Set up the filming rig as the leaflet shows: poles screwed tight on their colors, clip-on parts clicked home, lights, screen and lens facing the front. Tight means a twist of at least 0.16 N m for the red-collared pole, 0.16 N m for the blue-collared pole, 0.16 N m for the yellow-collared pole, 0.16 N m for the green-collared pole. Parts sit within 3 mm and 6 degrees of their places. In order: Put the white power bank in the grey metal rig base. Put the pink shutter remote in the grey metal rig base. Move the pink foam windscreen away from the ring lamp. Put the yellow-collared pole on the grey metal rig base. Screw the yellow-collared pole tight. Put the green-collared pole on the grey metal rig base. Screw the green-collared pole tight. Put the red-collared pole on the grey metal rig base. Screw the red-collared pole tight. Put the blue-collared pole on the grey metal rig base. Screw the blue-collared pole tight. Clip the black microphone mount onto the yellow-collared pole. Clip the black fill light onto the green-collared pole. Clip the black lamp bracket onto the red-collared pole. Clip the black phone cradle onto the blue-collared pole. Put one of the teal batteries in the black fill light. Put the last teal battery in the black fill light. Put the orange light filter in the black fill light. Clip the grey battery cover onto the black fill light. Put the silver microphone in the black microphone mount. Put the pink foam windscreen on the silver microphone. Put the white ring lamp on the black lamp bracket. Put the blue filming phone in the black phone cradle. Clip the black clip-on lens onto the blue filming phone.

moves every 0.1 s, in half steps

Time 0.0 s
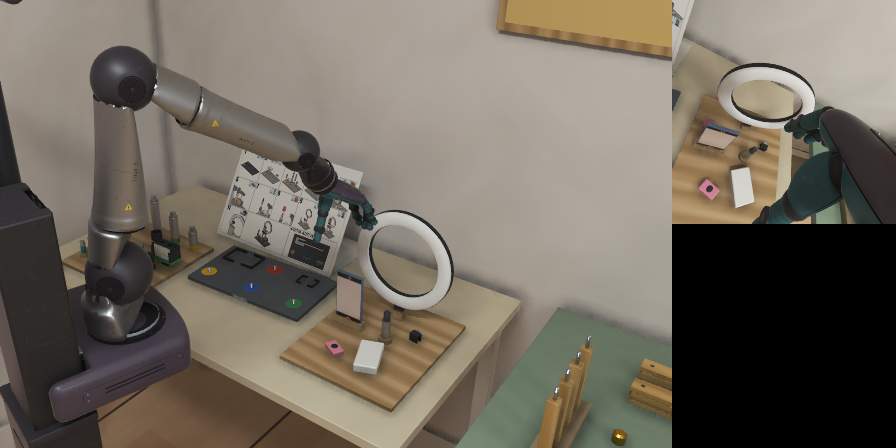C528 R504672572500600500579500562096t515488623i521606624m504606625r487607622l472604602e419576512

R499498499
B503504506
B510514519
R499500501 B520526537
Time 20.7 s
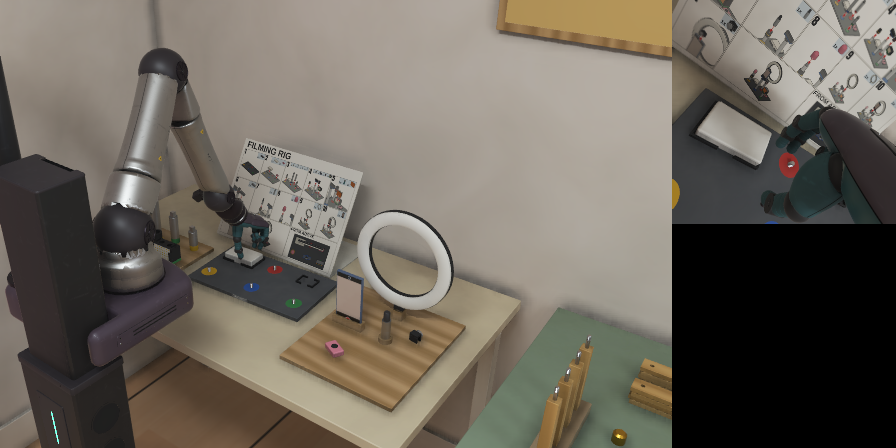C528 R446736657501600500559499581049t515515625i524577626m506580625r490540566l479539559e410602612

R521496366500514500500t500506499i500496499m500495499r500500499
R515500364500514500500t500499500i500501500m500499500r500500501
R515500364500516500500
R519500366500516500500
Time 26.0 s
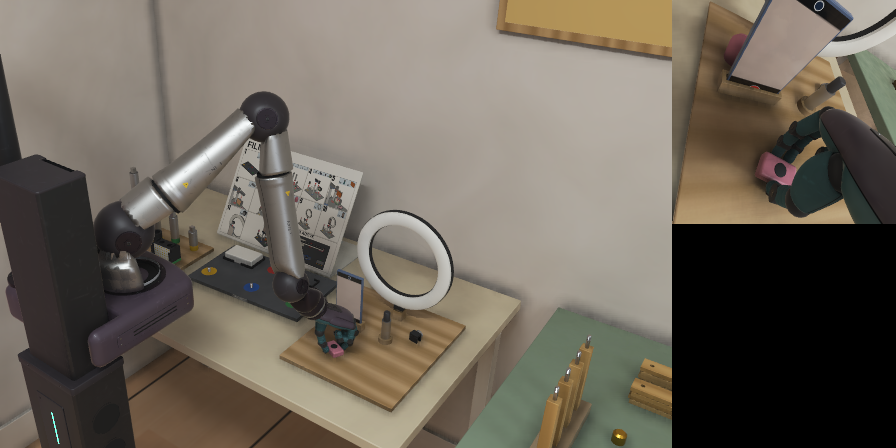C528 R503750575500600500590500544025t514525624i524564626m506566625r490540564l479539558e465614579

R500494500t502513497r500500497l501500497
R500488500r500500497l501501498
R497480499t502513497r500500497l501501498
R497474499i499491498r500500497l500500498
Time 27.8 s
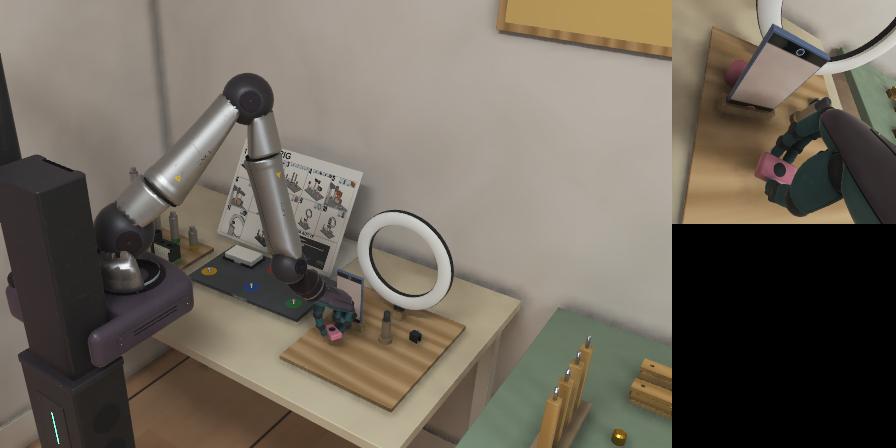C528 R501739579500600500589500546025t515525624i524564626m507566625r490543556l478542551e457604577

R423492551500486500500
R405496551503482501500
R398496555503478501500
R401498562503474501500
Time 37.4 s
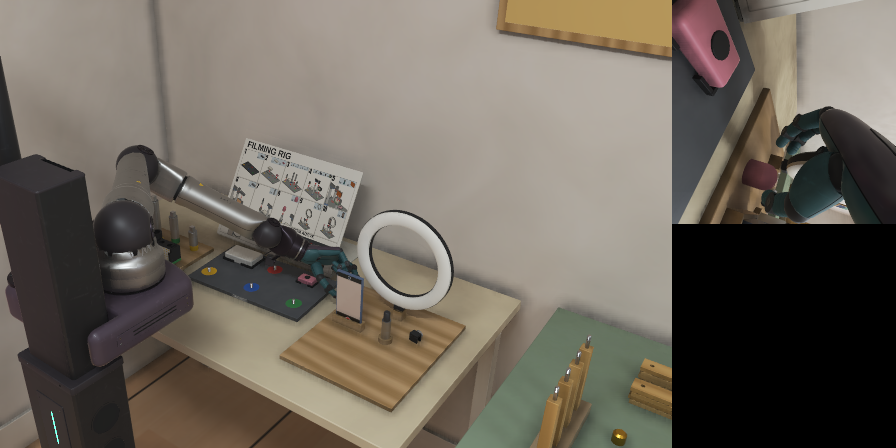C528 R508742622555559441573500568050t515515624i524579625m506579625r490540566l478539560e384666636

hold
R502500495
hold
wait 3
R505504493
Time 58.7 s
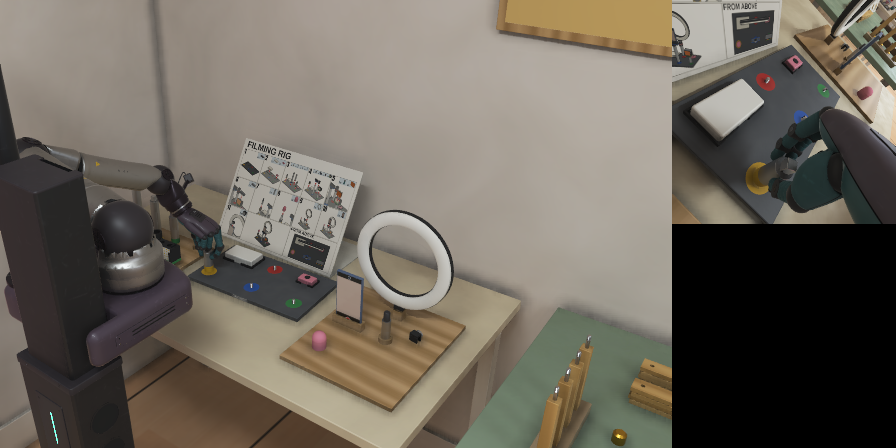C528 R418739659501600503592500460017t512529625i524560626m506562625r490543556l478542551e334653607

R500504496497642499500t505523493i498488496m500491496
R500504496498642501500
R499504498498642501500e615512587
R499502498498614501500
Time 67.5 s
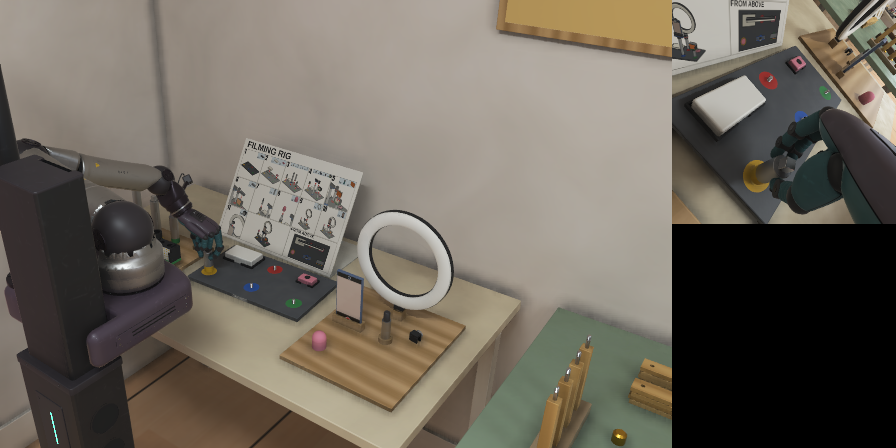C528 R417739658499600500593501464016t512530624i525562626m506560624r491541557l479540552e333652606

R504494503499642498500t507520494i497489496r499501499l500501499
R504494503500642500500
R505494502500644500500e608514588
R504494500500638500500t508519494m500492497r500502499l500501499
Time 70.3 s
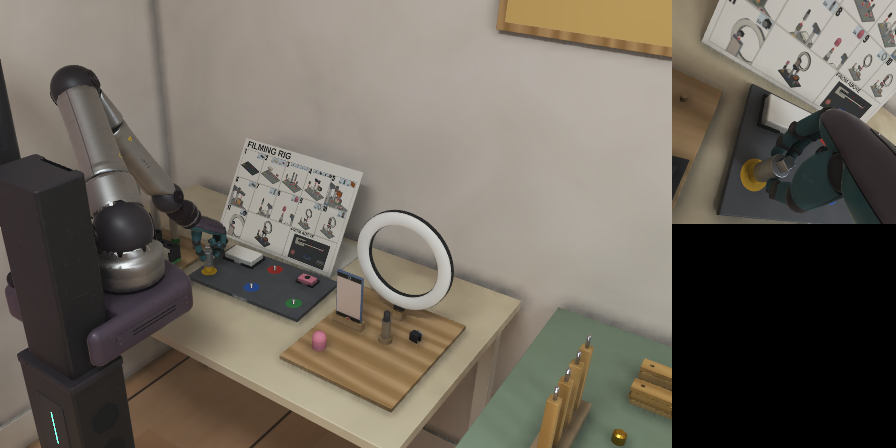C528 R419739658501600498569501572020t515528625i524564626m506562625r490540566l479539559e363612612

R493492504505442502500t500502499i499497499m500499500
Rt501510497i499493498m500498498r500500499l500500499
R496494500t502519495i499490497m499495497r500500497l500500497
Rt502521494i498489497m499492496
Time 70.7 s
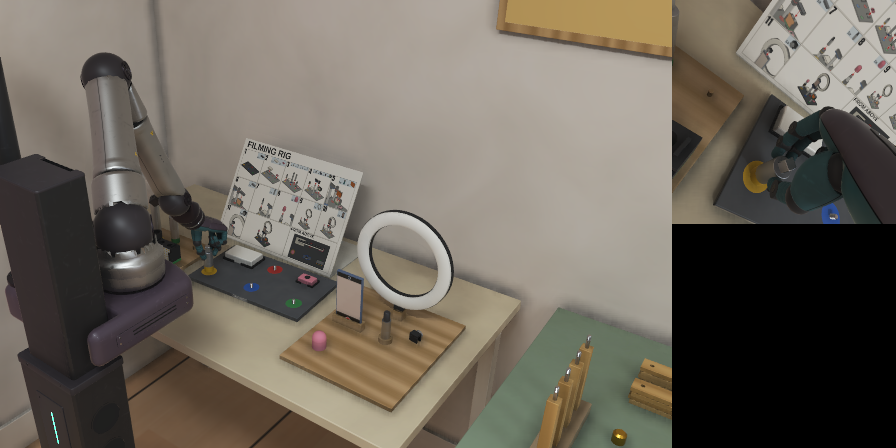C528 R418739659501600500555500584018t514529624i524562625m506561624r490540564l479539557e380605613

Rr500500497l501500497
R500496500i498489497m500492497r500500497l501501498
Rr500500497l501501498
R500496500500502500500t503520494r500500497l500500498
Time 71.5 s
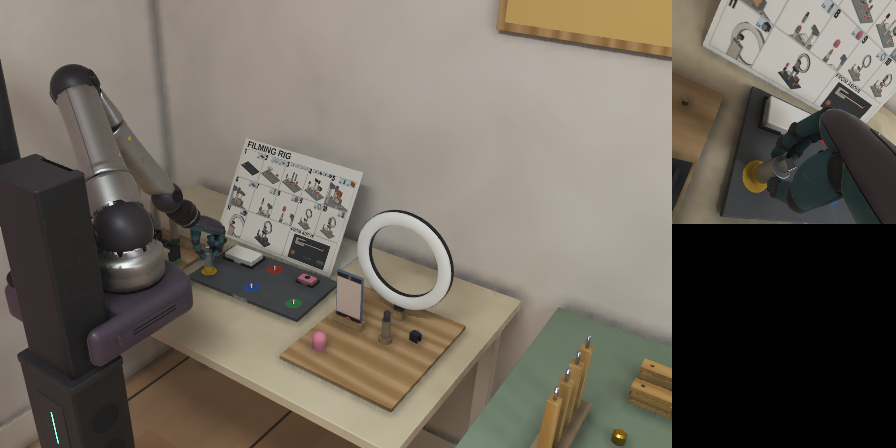C528 R418739659500600499579501561017t514529624i524561626m506560624r490541558l479540552e363611612

R500496500502606499500r499501499l500501499
R498496501502616499500
R498496501501626497500
R501496502501636497500t504520493r500501499l500501499
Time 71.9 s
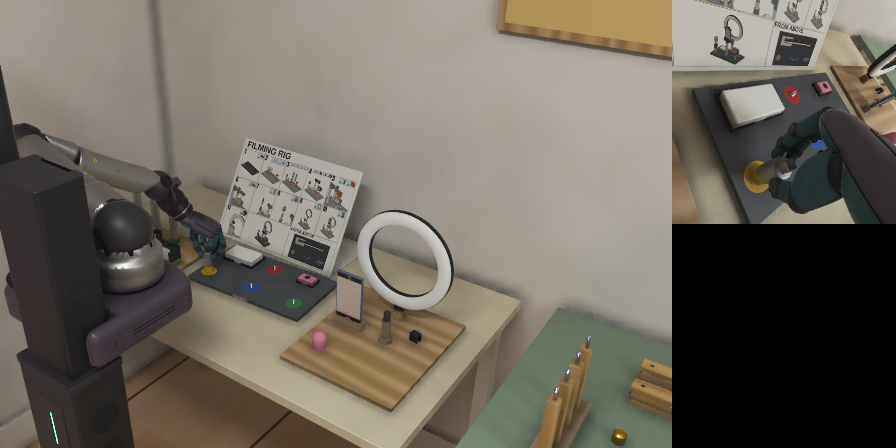C528 R418739659499600500600501496017t513529624i524561626m506561625r490541557l478541551e333642604

R502496499499642498500
R502496499499644498500
R502496499497644499500e585540587
R504496498497644499500t506519494i498489496r500501499
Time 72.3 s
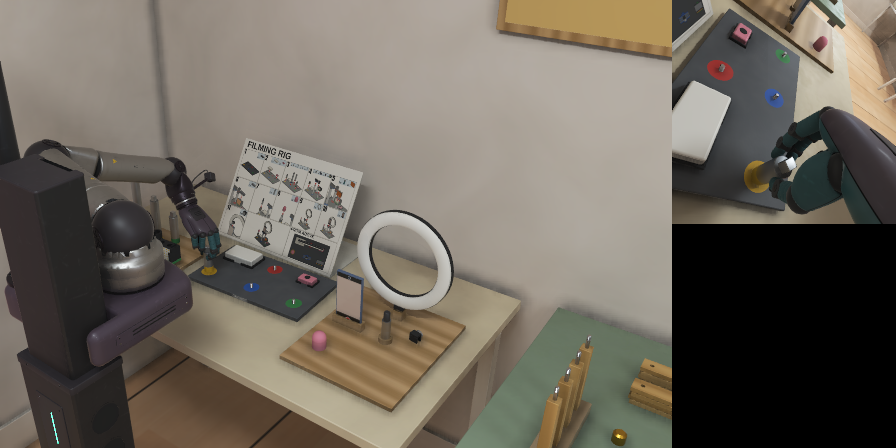C528 R417739659500600501563500423017t513530624i524562626m506561625r490542556l478542551e340656614

R504496498498644501500
R504496498498626501500e603500569
R504496498499584503500
Rt504512497i499493498m500495498
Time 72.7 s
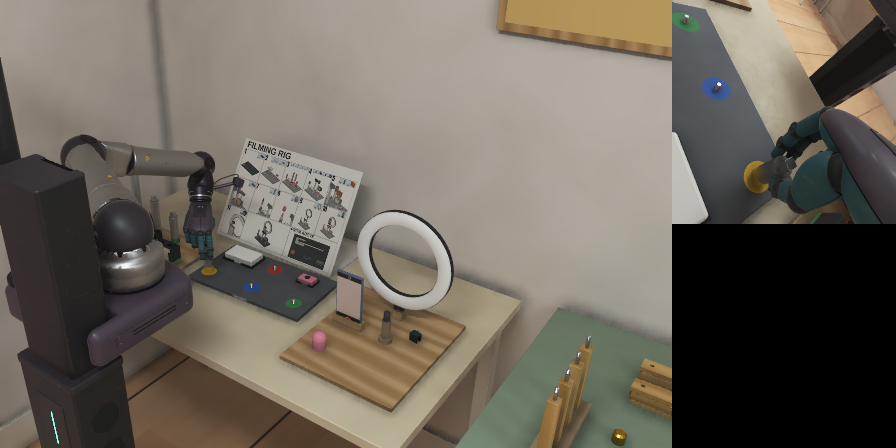C528 R417739659500600499503499400017t513530624i524562626m506561625r490543556l478542551e356657626

Rt501502500i500499500m500499500
Rt500498500i500502500m500502500
R504496498t500497500i500504500m500504500
Rt500496500i500504500m500504500
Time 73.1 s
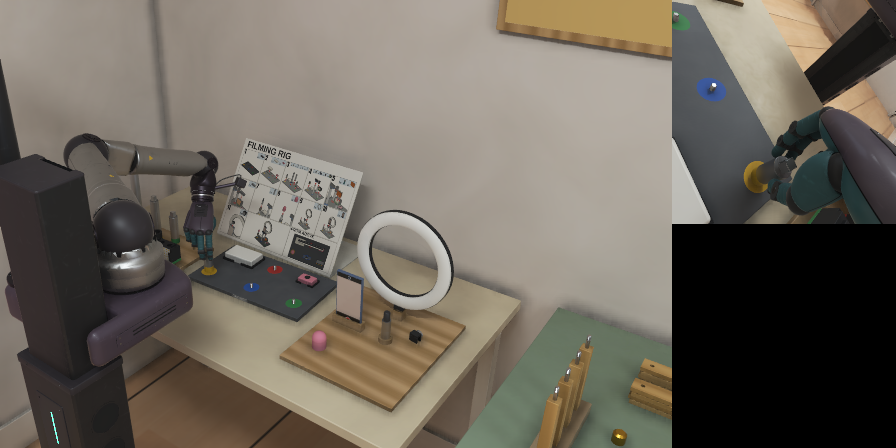C528 R418739659500600500500500400023t513527624i524565626m506565625r490543556l478542551e358656627

Rt500497500
Rt500499500i500503500r500499502l500499501
Rt501500500m500501500l501497503
R501500497500482500500t502501500i500501499m500501500r500499505l500499504
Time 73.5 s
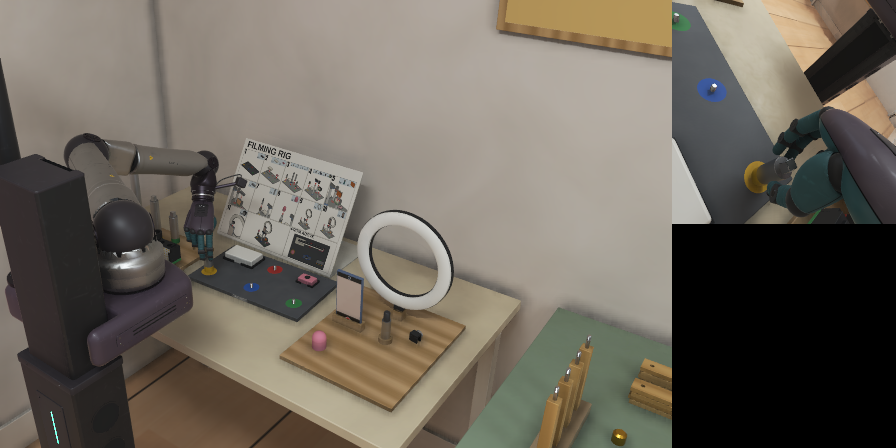C528 R418739659500600500500500400027t513525624i524568626m506567625r490542558l478540552e358656627

R501500497502440499500m500501500r500499503l500499503e449510470
R501500497502396499500r500499506l500499505
R499498498502368499500r500499505l501499504
R499496498499358498500r500499505l501500504
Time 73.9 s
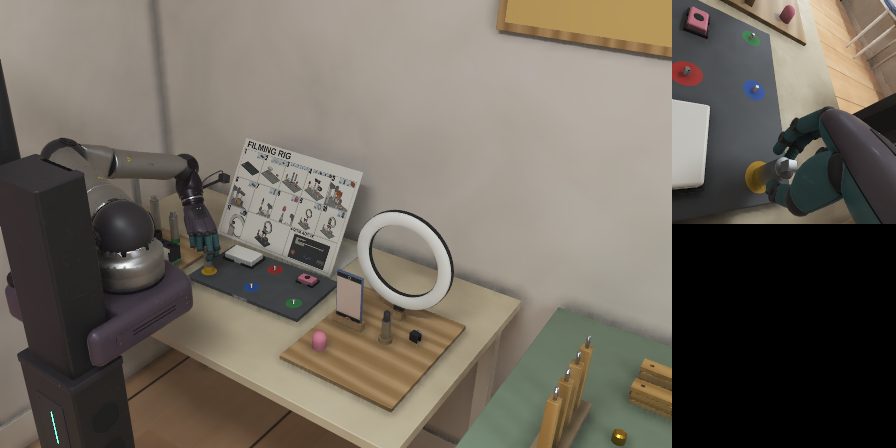C528 R418739659499600501547501412027t515526624i524568625m506567625r490541564l478539557e347657620

R499496498499356498500r500500502e405480412
R499498498499356498500r500500501
R499498498501356497500
R499498498501360497500
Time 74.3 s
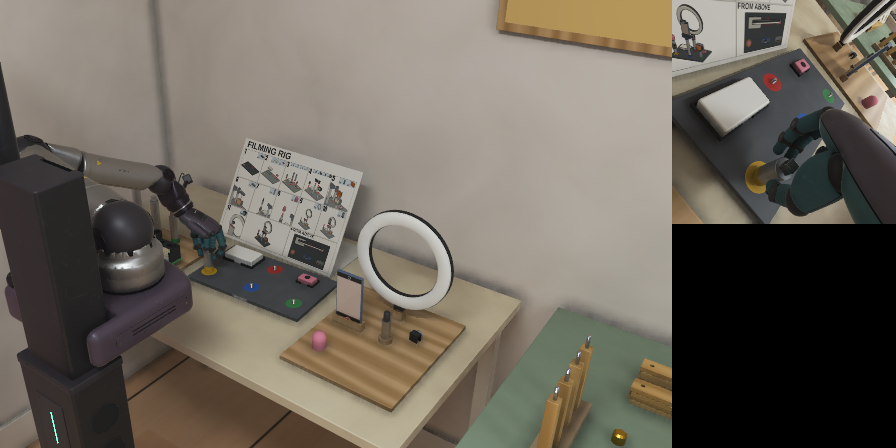C528 R418739659499600500599501488027t515526624i524568625m506567625r490540566l479539559e333650606

R500498496501372497500
R502498495501382497500t500502500i500499500m500498500
R504498494501390497500t500505500i500490500m500495500
R501496497502396499500e728326554
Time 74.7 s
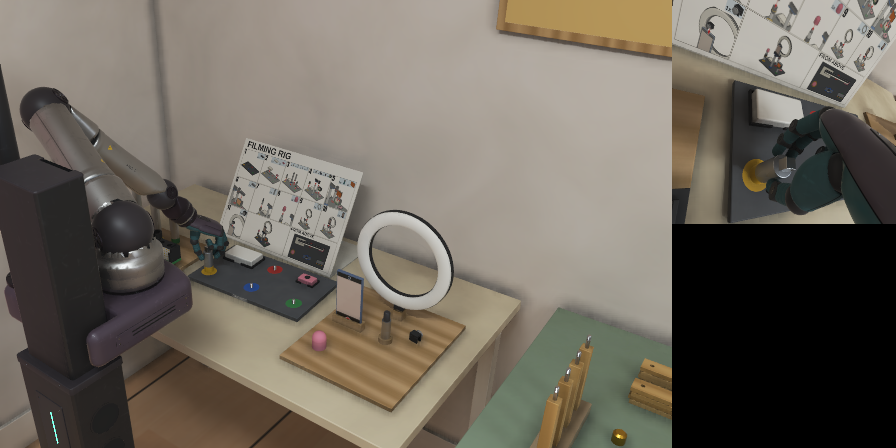C528 R418740658500600498584501555021t515528625i525564625m506564625r490540566l479539559e347623608

R498492501504400500500t500499500i499496500m500495500
R494490505505426502500i499501500m500495500
R491492505t501508498i499495499m500498499
R494496501503510501500t501516496i499491497m500496497r500500497l500500498
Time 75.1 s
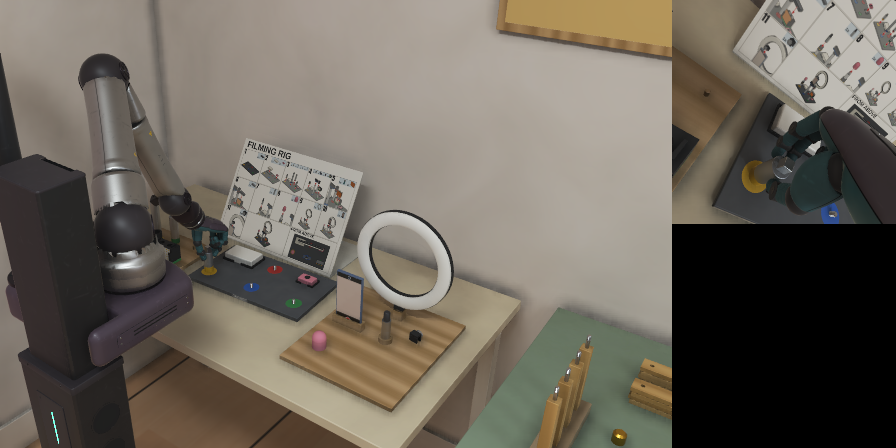C528 R418739659501600499557500582019t515528624i524563626m506560625r490540566l479539559e378606613

R499498498500554500500t502520495i498490497m500495497
R501500497500584500500t502519494i498489496m500493496r500500497l501500497
R500498500503602501500t503519494m500493497r500500497e263656446
R498496501504610500500t503519494r500500497l501501498
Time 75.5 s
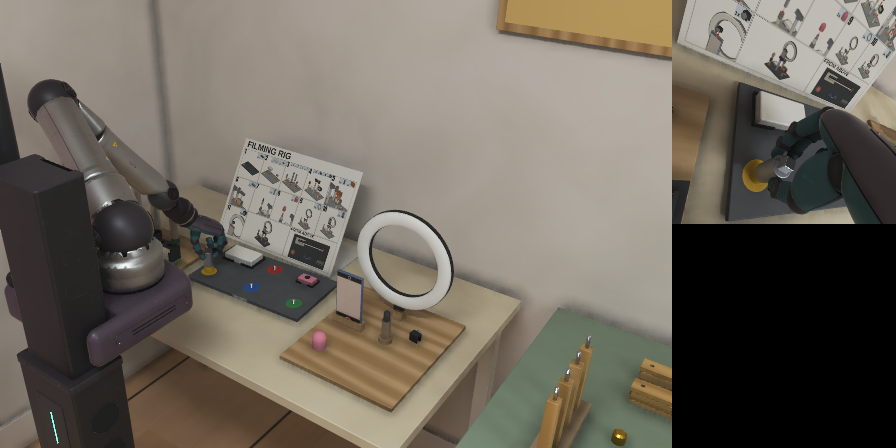C528 R418739658500600499584501554016t514529624i524562625m506559624r490540562l479539556e351619609

R497494504504620498500r500500497l500500498
R499494503501630497500
R499496503501640497500t505519494r500500497l500500498
R501496502499644498500
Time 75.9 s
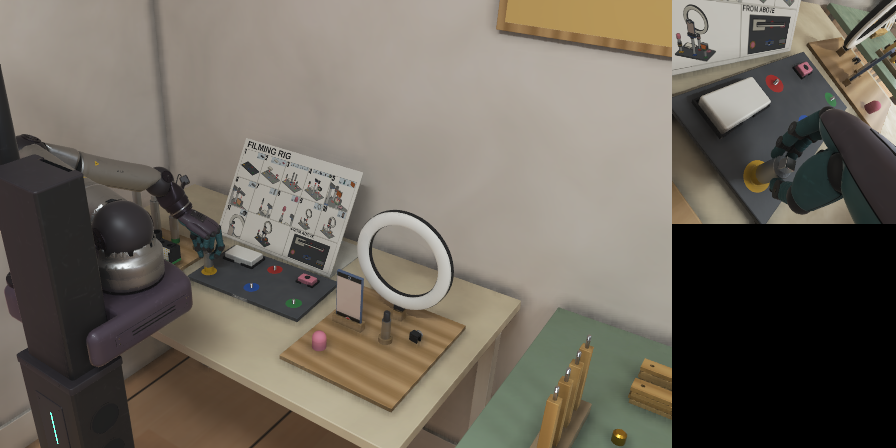C528 R418739658499600500596501472016t512530624i524562625m506561624r491540559l479540554e333649605

R503496501499644498500
R503496501499644498500t507519495r499501499l500501498
R504496500500644500500e604520588
R504496500500644500500
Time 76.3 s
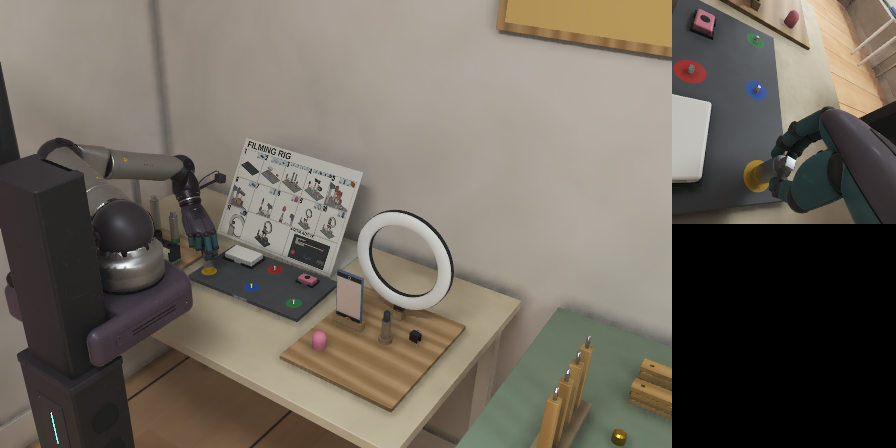C528 R417739659501600501542500409016t513530624i524562625m506561625r490541557l478541552e345656619

R506496499498618501500t508518494i497488496r500501499l500501499
R506494499498574501500
Rt504509497i499494498m500496498
Rt499500500i501500500m500499500r500499501l500499501
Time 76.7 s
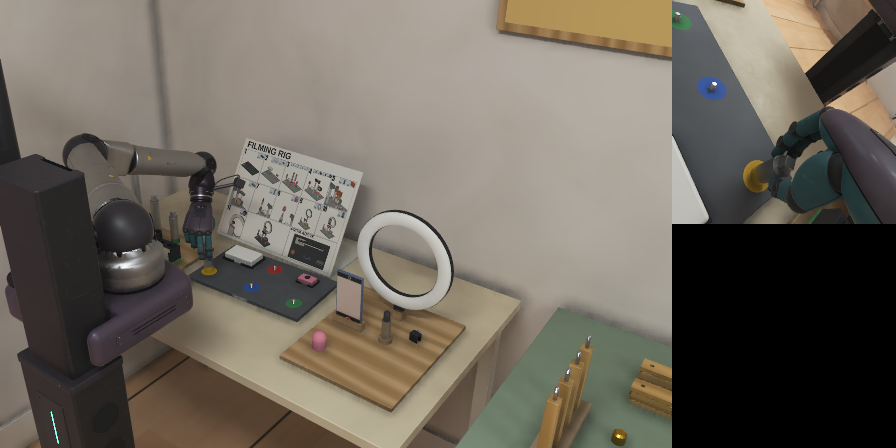C528 R417739659500600499501499400017t513530624i524563626m506561625r490542556l478542551e357656627

Rt499498500i501502500m500502500
R505496497t500496500i500504500m500504500
Rt500496500i500504500m500504500
hold
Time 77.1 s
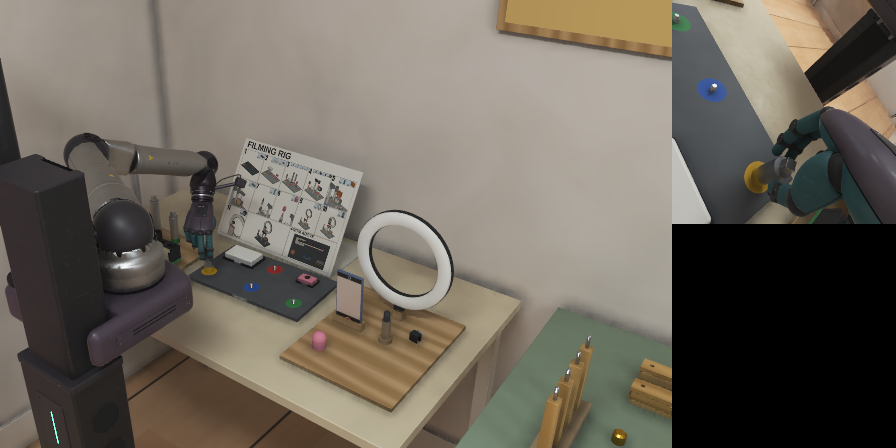C528 R418739659500600500500500400026t512525624i525567626m506565625r490540557l478541552e358656627

Rt500499500m500502500r500500501
Rt501500500i499500500r500500502l500500502
R501498497500476500500t502501500m500502500r500501504l501499505
R501498497500430500500r500500504l501499505e445506468
R499498498500388500500
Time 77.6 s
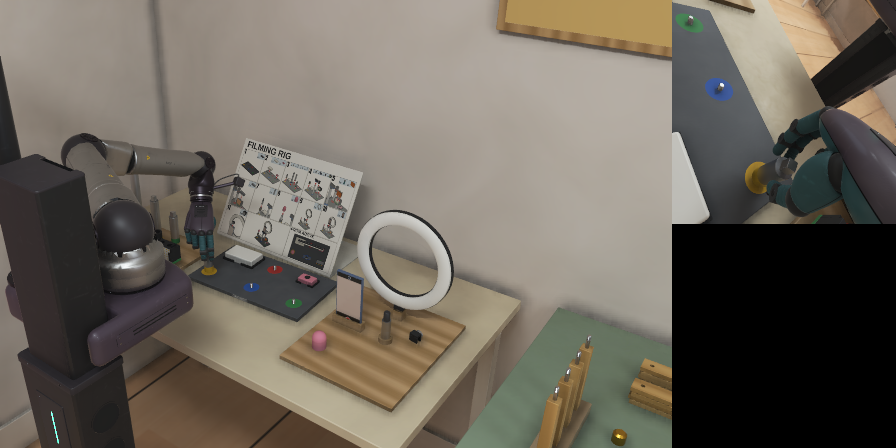C528 R418739659500600500514500401027t514526624i524568626m506568625r490541561l479540556e355656625

R499498498500366500500t501500500r500500502l500500502e396498425
R499498498500358500500r500500502l500500502
R502498499500356500500r500500502e408478413
R499498498501356497500r500500502
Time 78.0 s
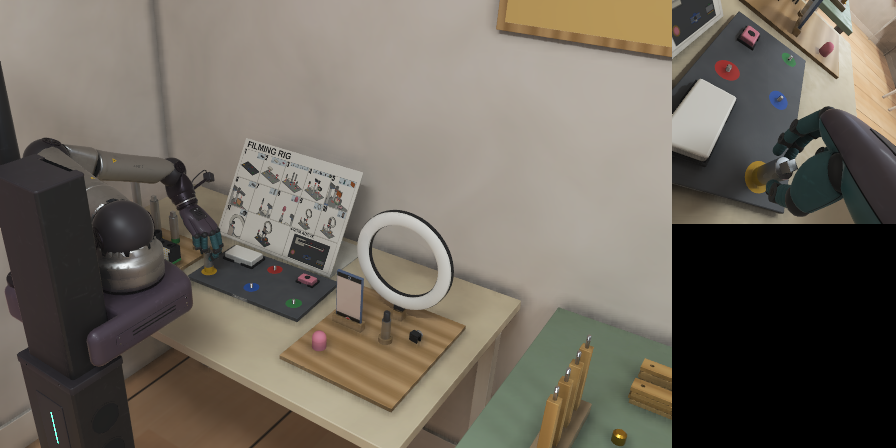C528 R418739659499600500582501442027t515526624i524568626m506568625r490541564l478539559e338654612

R499496498501356497500r500500502
R499496498501362497500
R500498496501370497500
R504500494501380497500t500506500i500494500m500495500
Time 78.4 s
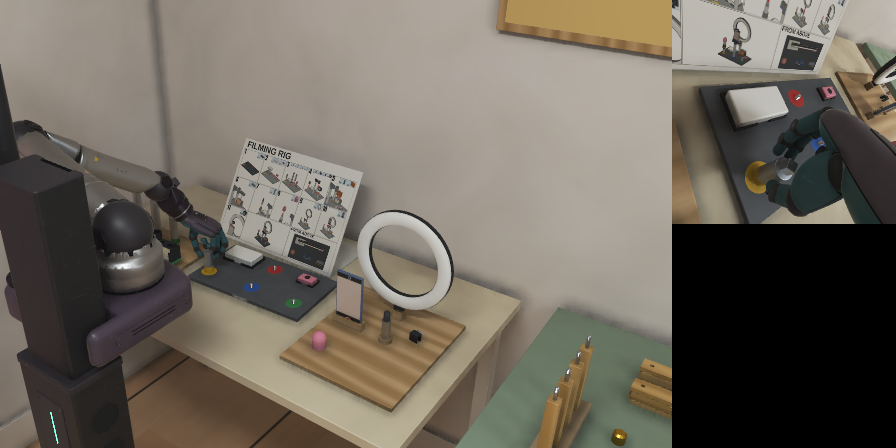C528 R418739659499600499598501521027t515526624i524568626m506568625r490540566l478539559e336637605

R504498494501388497500t500510500m500490500
R501494497502394499500t500499500i500493499m500495500e735336550
R497490504504406500500i500498499m500495500
R492490506505436502500t500508498i499495499m500499499
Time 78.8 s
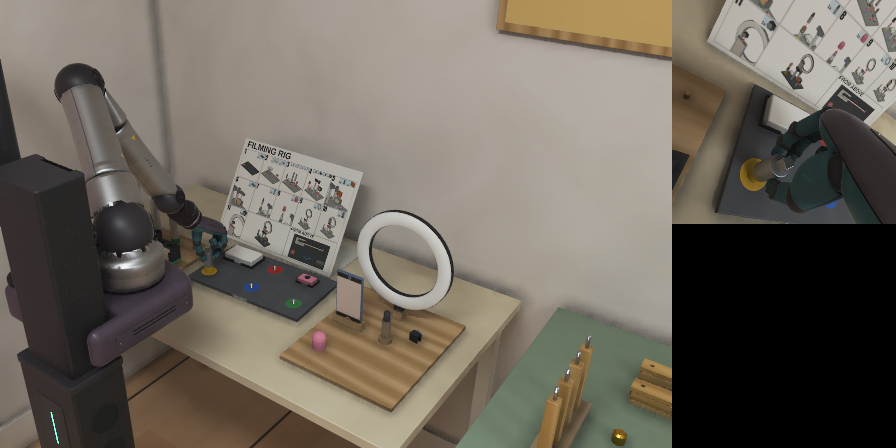C528 R419740658501600498567501575020t515526625i524563626m506560625r490541566l478539559e370609613

Rt501517496i498492498m500496498r500500497l501500498
R494496501504488503500t502524493i498489496m500494496
Rt503521493i498488496m500492496r500500497l501500497
Rt505520494i498487496r500500497
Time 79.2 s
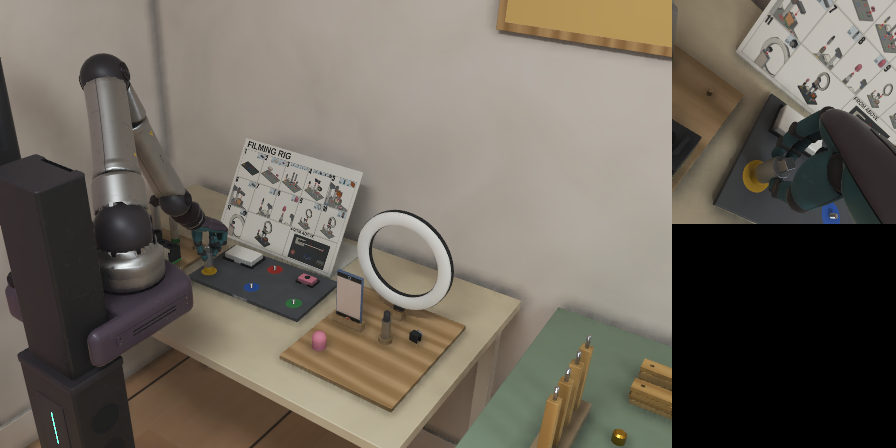C528 R418739659500600500555500583016t512530624i524562626m506560624r490540563l479539557e380606614

Rl500500498
Rr500500497l500500498
R498496501500502500500
R500498500500524500500t506521494r500501497l500501498
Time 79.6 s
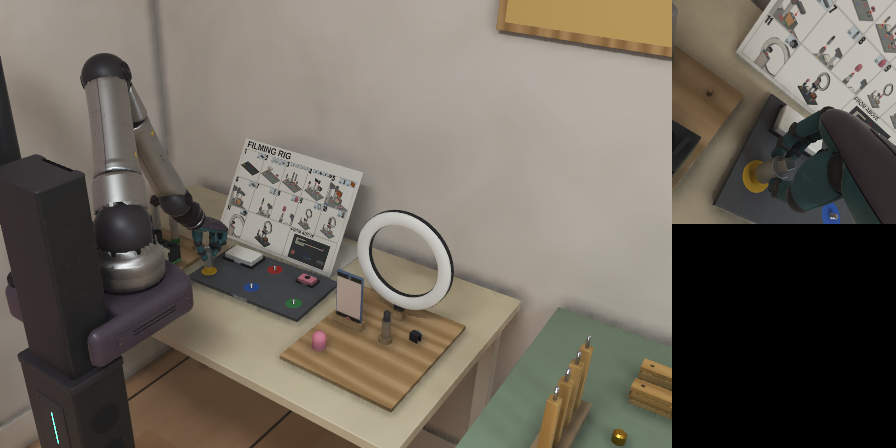C528 R418739659500600500556500583016t513529624i524562626m507560624r490540560l479540554e380606614

R499498498500556500500
R501498497500582500500
R499498498500600500500t505521493r500501498l500501498e261652447
R496496502502608499500
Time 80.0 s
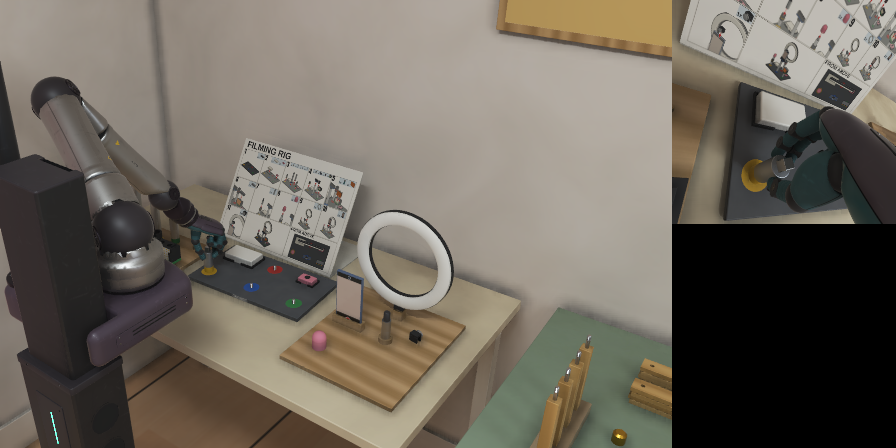C528 R418739658499600498587501548016t515529625i524562626m507559624r490542557l478541552e353618610

R496496505504616498500
R496496505504626498500r499501499
R498496505501636497500
R500496504501642497500
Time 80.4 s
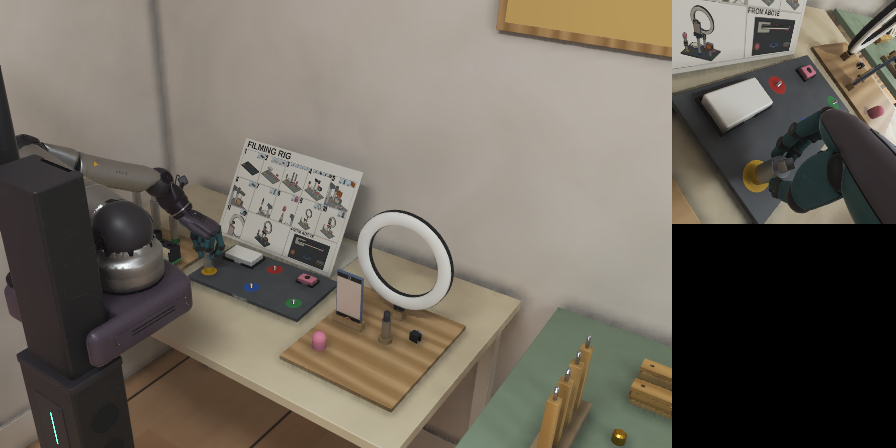C528 R418739658499600500597501476016t512530624i524562626m506560624r490542556l478541551e332649605

R502496504499644498500
R504496503499644498500t508521493m499492497e585540587
R504496503500644500500
R504496500500644500500
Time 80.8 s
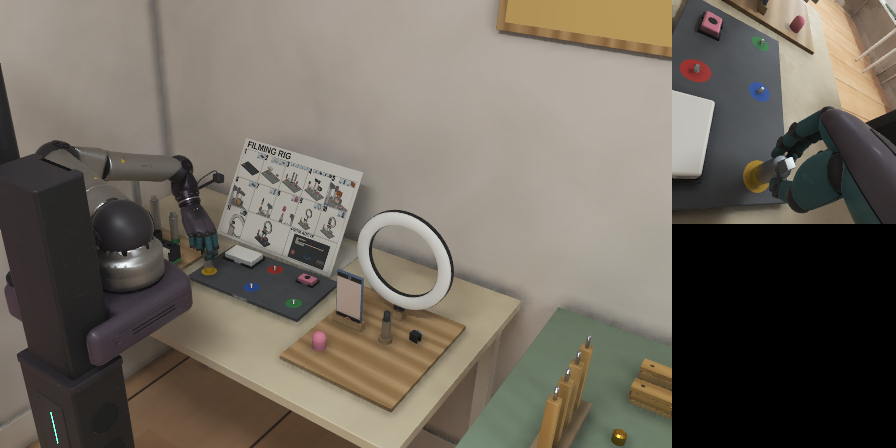C528 R417739658500600500546500411016t512530624i524562626m506560625r490543556l478541551e344657618

R504496500500626500500e604500570
R504496500498584501500
Rt505513497i499492498m500495498
Rt501502500i500499500m500499500
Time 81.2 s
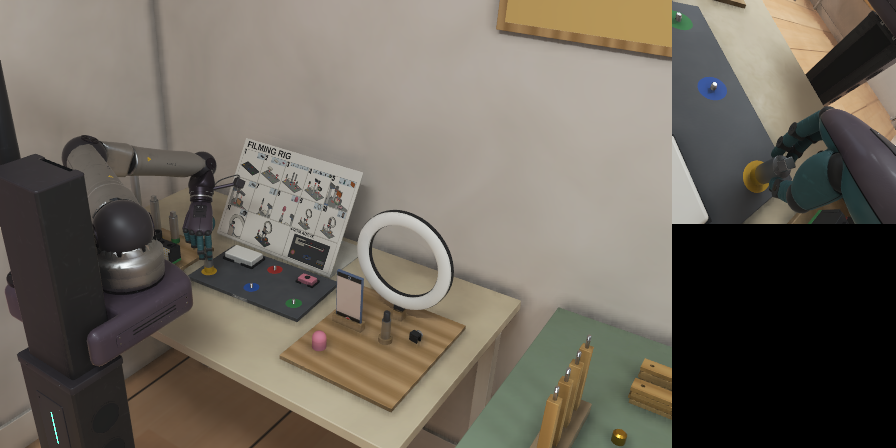C528 R417739659500600499502499400016t512530624i524562626m506560625r490543556l478541551e357657626

Rt500498500i500502500m500502500
Rt500496500i500504500m500504500
Rt501495499i500506499m500506499r500499501l500499501
Rt502496500i500504499m501506500r500497503l501498503
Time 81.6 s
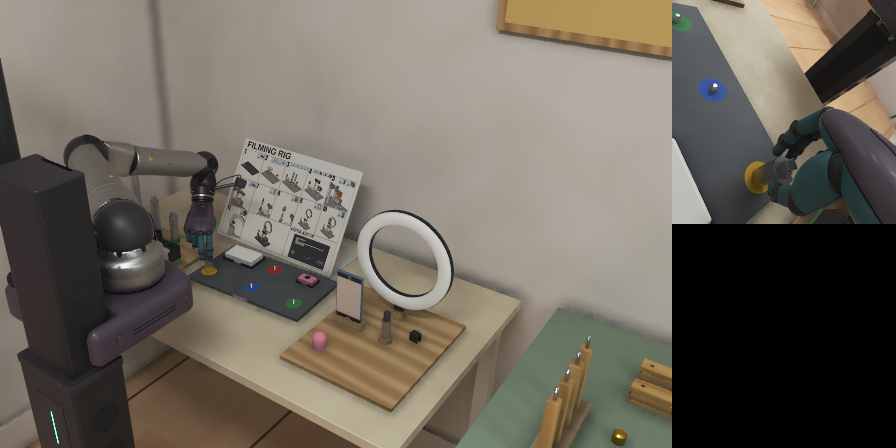C528 R418739659500600499501499400027t512525624i524568626m506565624r490542557l478541552e358657627

Rt502499500r500498506l501498505
Rt502501500
R501498497502482499500i500499500
R501500497502440499500t501501500m500499500r500500502l500500502e451504471
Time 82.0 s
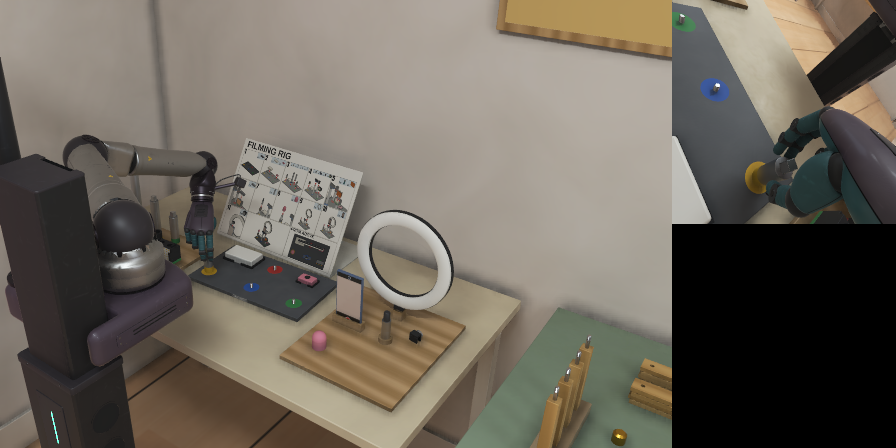C528 R418739659500600500506500400028t514525624i524568625m506568625r490540562l479539556e357657627

R501500497502396499500r500500502
R499498498500370500500r500500502l500500502e396500425
R499496498500360500500r500500502
R500496500499356498500r500500502l501500502e405482412
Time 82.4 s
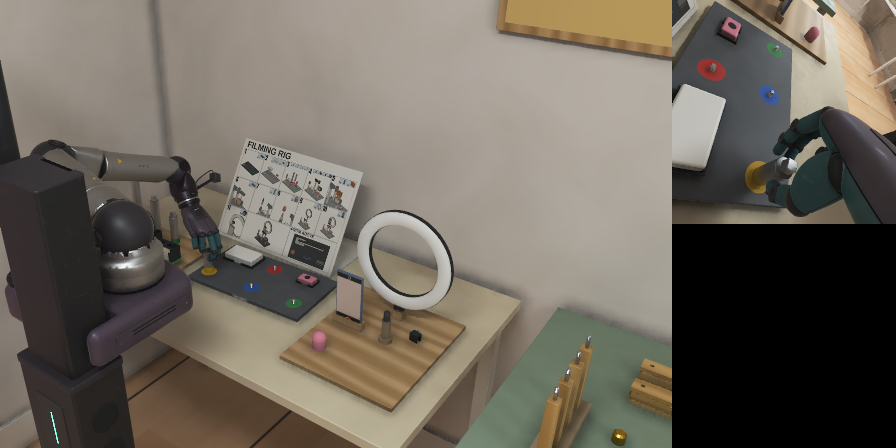C528 R418739659499600501572501431027t515525624i524568625m506567625r490540565l478539558e342656616

R499498498499356498500
R499498498501356497500e444440426
R499496498501362497500
R501496497501372497500
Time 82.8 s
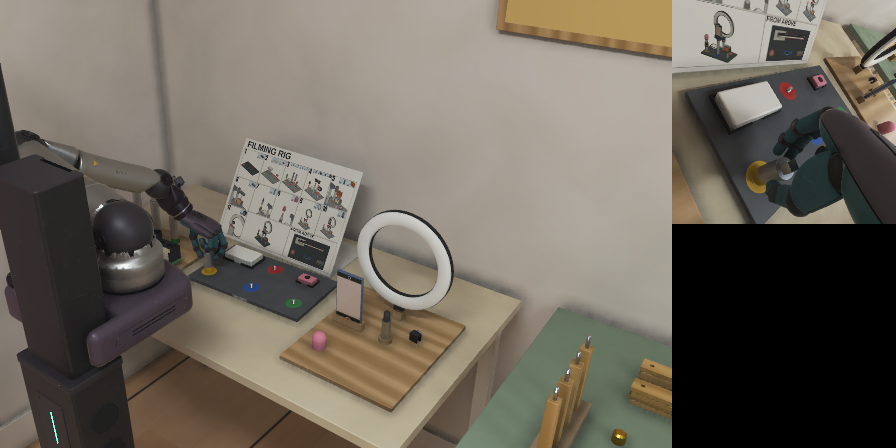C528 R418739659499600500600501508027t515525624i524568625m506567625r490540566l479539560e332646604

R502498495501384497500t500501500i500499500
R504500494501394497500t500510500i500495500m500496500
R502498495501400497500e724322555
R500492500504402498500t500499500i500495500m500496500e740362543
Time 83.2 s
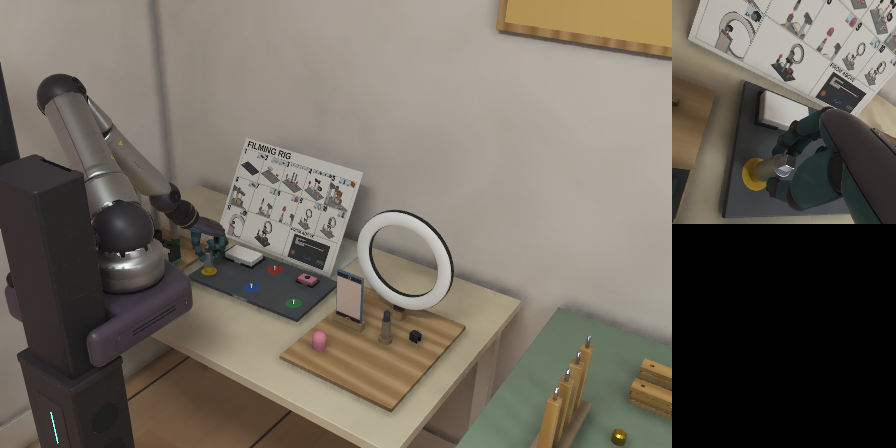C528 R418740658501600497576501565020t515529625i524565626m506564625r490540566l479539560e356616611

R496490505505422502500i499500500m500496500e690414524
R494490505506454504500m500496500e613458509
R494494501504500503500t500504499i500498499m500501500
R499498498500546500500t501512498i500494499m500498499r500500499l500500499
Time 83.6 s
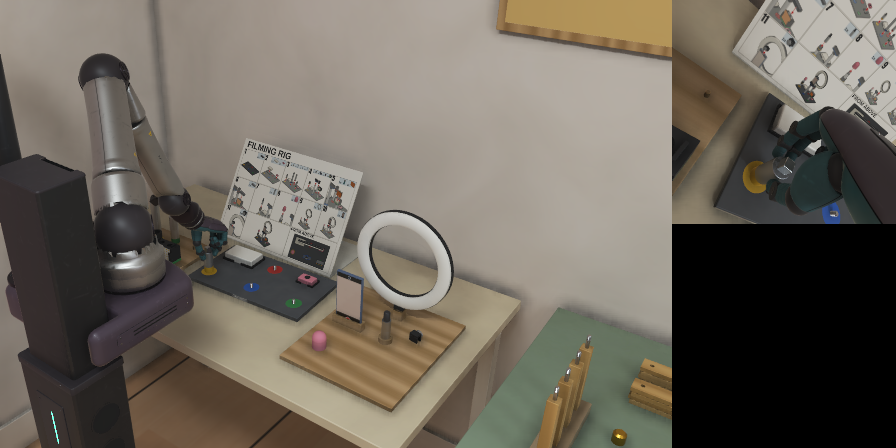C528 R418739659500600500560500580021t515527624i523563625m506562625r490540566l479539560e379606613

R503502496500576500500t502517496i499492498m500495497r500500497l500500497
R499500498500594500500t502517495i499491497m500494497e265640450
R498498501503604501500t502518495i498490497m499494498r500500497l501500497
R499496503502612499500t503520494i498489497m499494498r500500497l501501497
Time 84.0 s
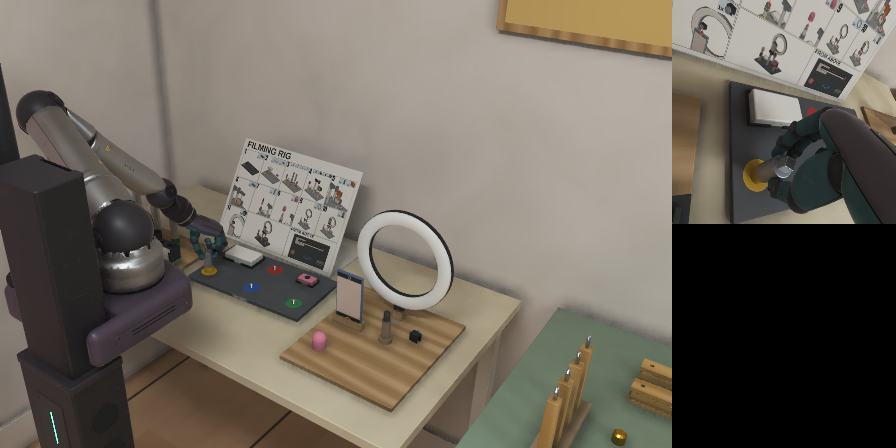C528 R418739658499600499593501536017t513530624i524562625m506560624r490540562l479539556e345625608

R499494503503624496500
R501496502501634497500r500500497l500500498
R501496502501642497500r500501497l500500498
R503496501499644498500
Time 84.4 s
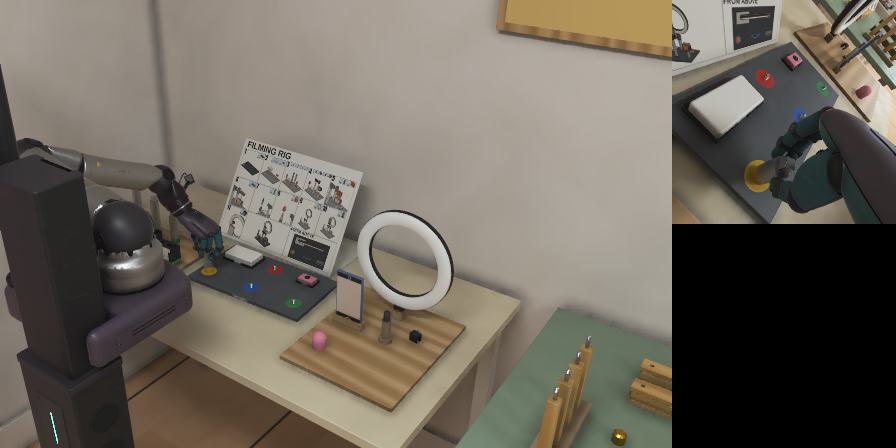C528 R417739659499600501592501460016t512530624i524562626m506561625r490541559l479540553e333652607

R503496501499644498500t507519494m500493497r500501498l500501498
R504496500497644499500e600526590
R504496498498644501500
R504496498498632501500t507519494i498489496r500501499l500501499
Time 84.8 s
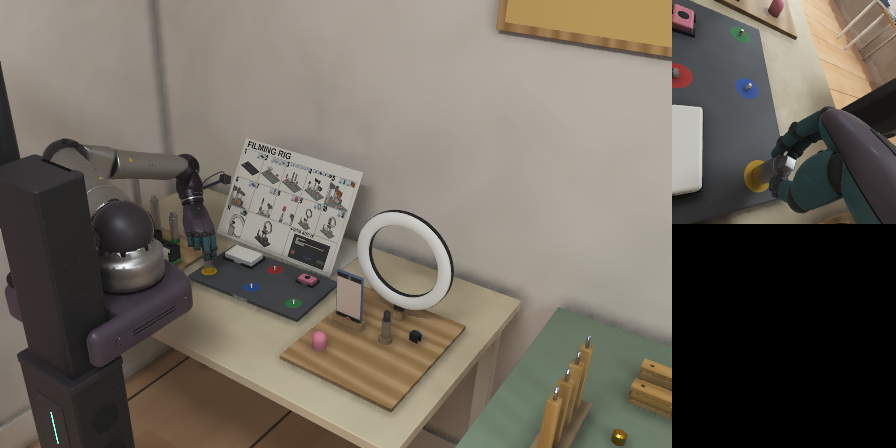C528 R417739659501600500531500405016t513530624i524562626m506561625r490541557l478541552e348657621

R505496497498592501500
Rt505513496i499492497m500495498
Rt501504499i500498499m500498499
R505496497501506502500t500499500i500501500m500501500r500499501l500499501
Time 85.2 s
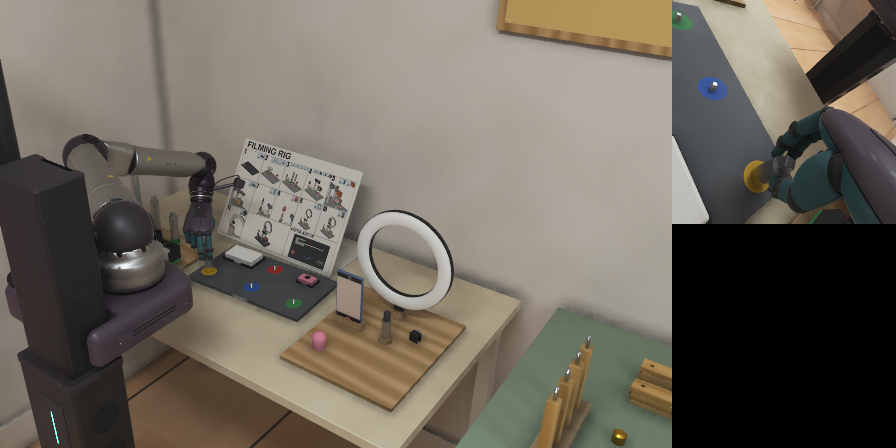C528 R417739659500600499502499400018t513529624i524563625m506561625r490542556l478541551e357657627

Rt500497500i500503500m500504500
Rt500496500i500504500m500505500
Rm500503500
R501498497t501499500i500503500m500502500r500500501
Rt502500500r500499503l501499504
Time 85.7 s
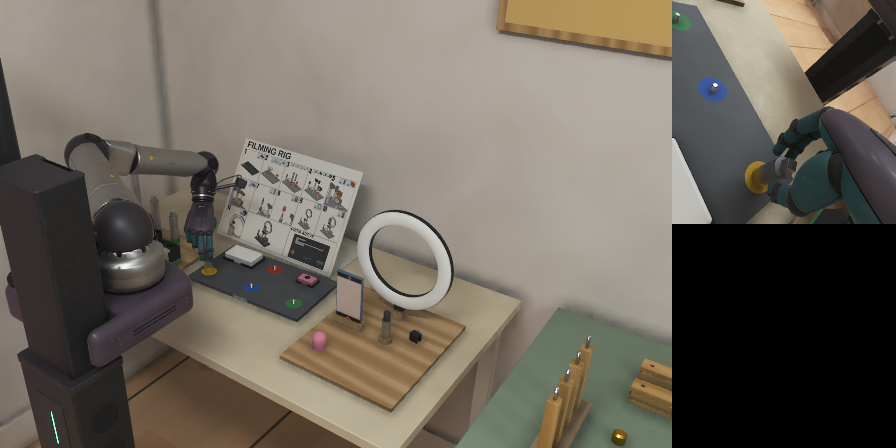C528 R418739659500600500500500400026t513525624i524567625m506566625r490541558l478540552e358656627

R501498497500488500500m500501500r500499506l501499503e487506493
R501498497502448499500
R501500497502404499500t501500500i500499500m501501500l500500502e421510451
R499498498500372500500r500500502
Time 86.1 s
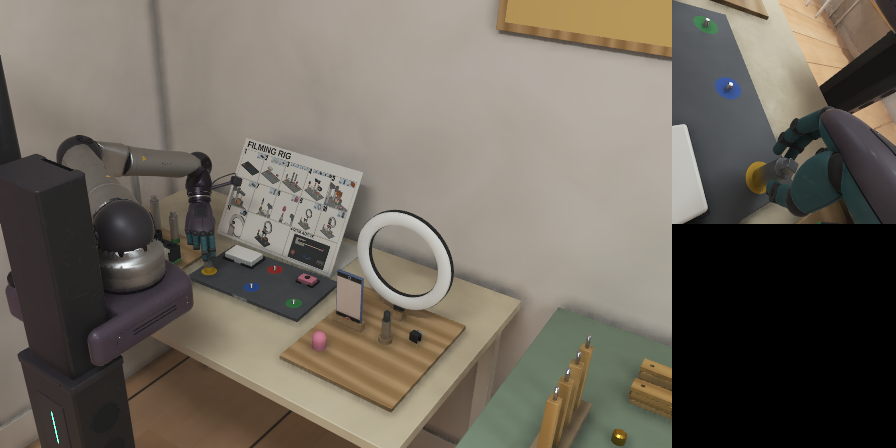C528 R418739659500600500525500403027t514526624i524568625m506567625r490540563l479539555e352657624

R499498498499360498500r500500502
R500496500499356498500l500500502e403482413
R499496498501356497500r500501502
R499496498501356497500l500500502
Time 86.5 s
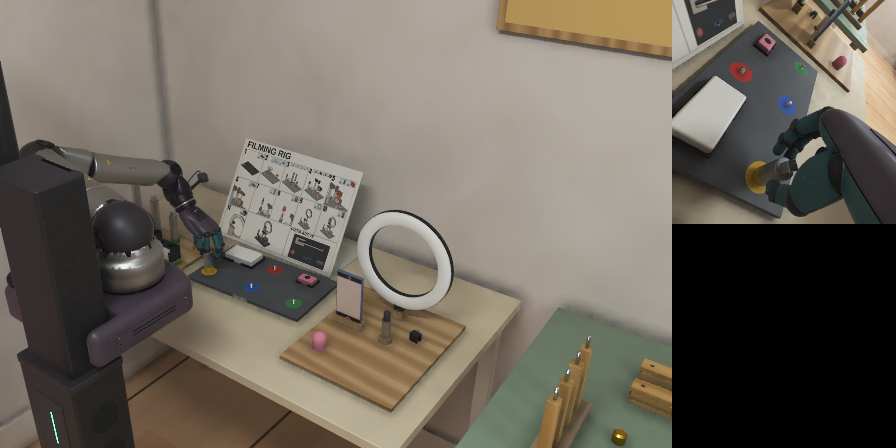C528 R418739659499600500589501454027t515526624i524567625m507568625r490540565l478539558e336654610

R498496496501360497500e474408446
R500498496501370497500
R502500495501380497500l501500501
R504500494501388497500t500510500i500495500m500491500
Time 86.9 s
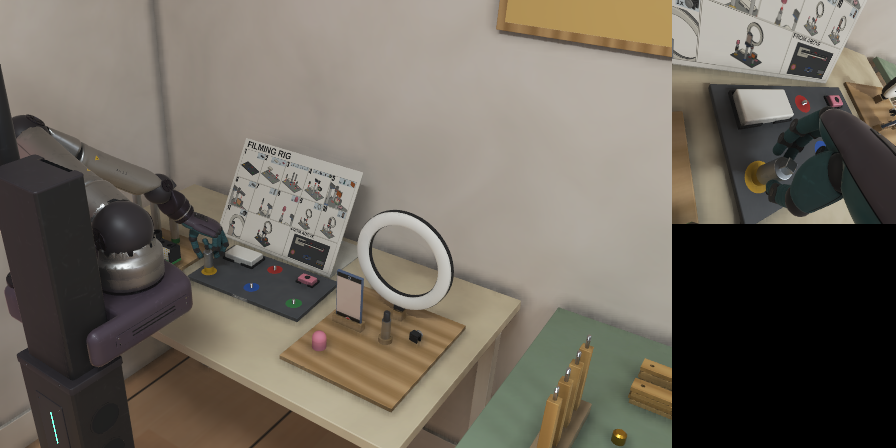C528 R418739659499600499597501522027t515526624i524567625m507568625r490541566l478539559e338633605

R503498496501394497500e723318556
R498492501502398499500t500499500i500495500m500495500
R494490505505420502500t500503499i499499500
R492490506506452504500t501511497i499495499m499498499r500500498l500500499
